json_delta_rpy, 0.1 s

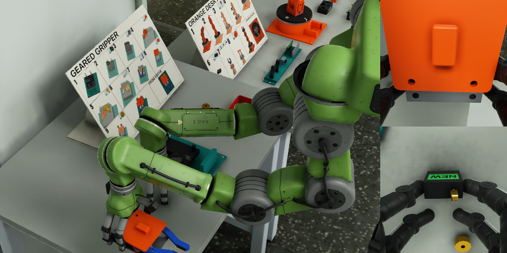R 508 143 884, 0 0 -100, -52 86 0, 36, tips 18 -26 147, 18 26 147, -18 18 145, -18 -19 145. L 470 336 964, 0 0 -100, 2 100 0, 89, tips 18 54 147, 18 -52 147, -18 -51 147, -18 54 147. Base. Camera -109 1068 2130, 36 -65 -67, -88 -48 0

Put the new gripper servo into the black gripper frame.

{"right": {"grip": 0.16, "thumb": {"thumb_x": 0.0, "thumb_y": 4.0, "thumb_z": -1.0}, "index": {"index_x": 0.0, "index_y": -5.8, "index_z": -1.9}, "middle": {"middle_x": 0.0, "middle_y": -6.3, "middle_z": -1.9}, "ring": {"ring_x": 0.0, "ring_y": 6.2, "ring_z": -1.7}}, "left": {"grip": 0.59}}
